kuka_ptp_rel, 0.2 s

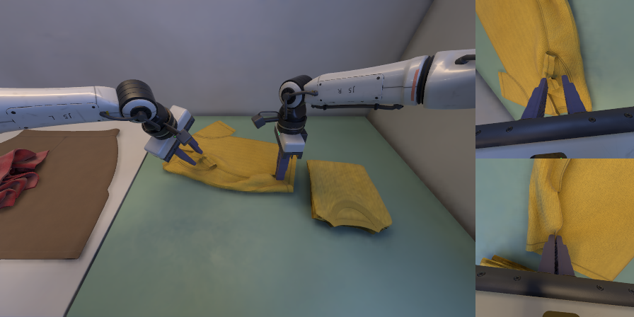R joints 106 14 -125 72 -60 71 -47, 527 -107 817, -9 0 -100, 99 6 -9, 3. L joints 99 45 -106 103 -101 59 -54, 556 160 856, 38 -18 -91, -81 40 -42, 30. Torso joints 288. Base. Head 3 45. Camera 151 4 1259, 71 4 -71, 5 -100 0

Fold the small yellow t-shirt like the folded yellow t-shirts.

R: PTP_REL {A1 -0.10, A2 0.00, A3 0.01, A4 -0.16, A5 0.02, A6 0.03, A7 -0.13}
R: GRIP(0.8)
L: PTP_REL {A1 -0.19, A2 -2.53, A3 0.17, A4 -4.58, A5 3.65, A6 2.12, A7 -3.40}
